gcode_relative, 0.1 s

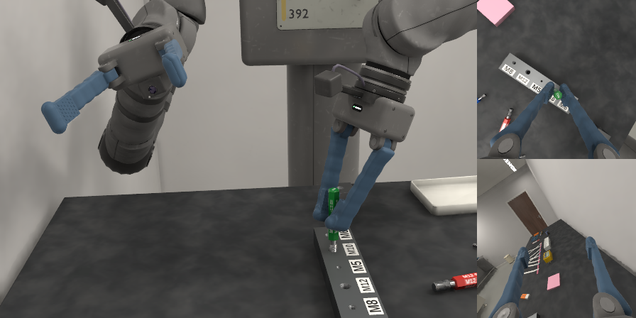R 637 -241 270, 100 0 -7, -2 -94 -34, 124. L 518 -12 75, 20 -35 -92, -85 -52 1, 11. Camera 1231 -57 421, -93 -9 -35, -8 100 -4

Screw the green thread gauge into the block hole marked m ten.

T2 G91 G1 X-0.5 Y-0.3 Z0.0 A-0.1 B0.0 C-9.1 S0.0
